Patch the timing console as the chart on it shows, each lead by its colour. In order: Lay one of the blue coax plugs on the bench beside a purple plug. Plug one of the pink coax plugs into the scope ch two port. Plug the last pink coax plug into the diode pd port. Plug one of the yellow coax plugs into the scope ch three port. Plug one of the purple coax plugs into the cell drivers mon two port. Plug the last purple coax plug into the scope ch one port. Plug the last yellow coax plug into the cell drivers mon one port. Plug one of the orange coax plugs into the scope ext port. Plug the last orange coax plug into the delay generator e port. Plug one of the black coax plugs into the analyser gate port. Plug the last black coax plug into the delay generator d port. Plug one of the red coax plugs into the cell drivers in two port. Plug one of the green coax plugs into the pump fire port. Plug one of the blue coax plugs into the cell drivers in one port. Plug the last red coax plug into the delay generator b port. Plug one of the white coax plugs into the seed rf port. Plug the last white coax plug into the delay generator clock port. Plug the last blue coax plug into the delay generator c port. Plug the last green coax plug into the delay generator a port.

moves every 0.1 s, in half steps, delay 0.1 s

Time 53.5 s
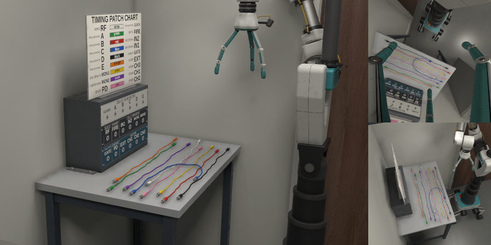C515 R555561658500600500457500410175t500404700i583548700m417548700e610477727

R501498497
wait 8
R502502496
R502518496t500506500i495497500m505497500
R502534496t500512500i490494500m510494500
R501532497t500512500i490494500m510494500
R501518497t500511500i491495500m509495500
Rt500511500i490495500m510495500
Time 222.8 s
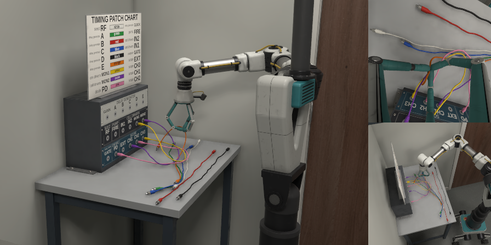C515 R503641729499600500449500414000t500494666i507505669m497504667e593557715

R533462508500544500500e528486498
R523470510500546500500
R515480510498546499500
R507490514498546499500
R501494517500546500500
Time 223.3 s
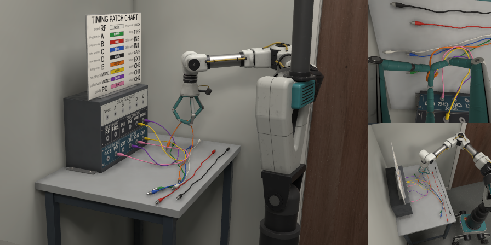C515 R508635731500600500425500434000t500495666i507505669m497504667e599554714

R497498516500546500500
R497498516500546500500
R497498516500546500500
R497498516500546500500
R498498514500546500500
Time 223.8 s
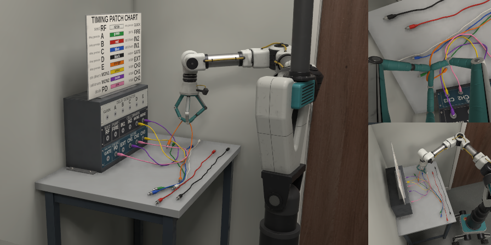C515 R508635735500600500407500463000t500495666i507505669m497504667e598555714

R498498514501546498500e487496499
R497498516501544498500e487496499
R497498513502542501500e489498501
R499498510502530501500e494500500
hold
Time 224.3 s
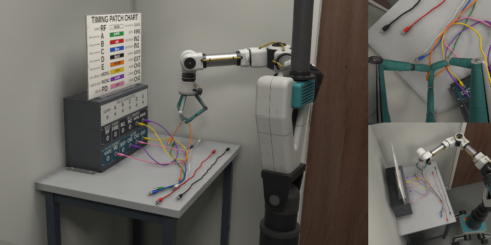C515 R507636739500600500400500494000t500495666i507505669m498505667e596554714

hold
hold
R501496496500500500500
hold
hold
hold
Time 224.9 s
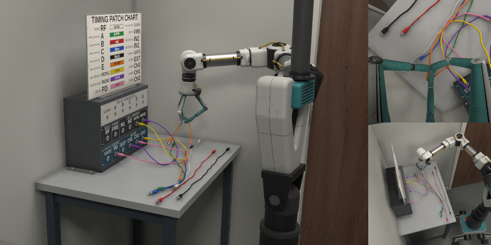C515 R507636739500600500400500499000t500495666i507505669m498505667e596554714

R500498497
hold
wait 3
Ri488493492
hold
hold
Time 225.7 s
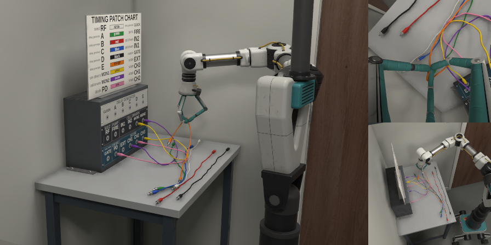C515 R507636740500600500400500499000t500495666i507505669m498505667e596554714

hold
hold
hold
hold
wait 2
R506480508500506500500
